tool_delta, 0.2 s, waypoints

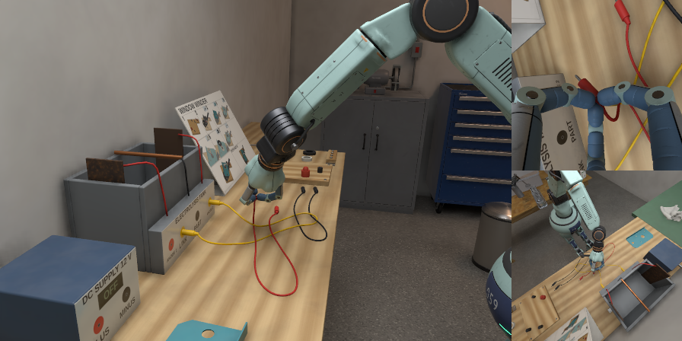R 1 387 954, -23 81 55, 31 59 -74, 5, tips 0 -11 130, 10 4 133, -9 4 133. Camera 470, 0 31 95, 100 -1 0

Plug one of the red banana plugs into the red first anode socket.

R467525475502487478495t500501500i492497495m508497495
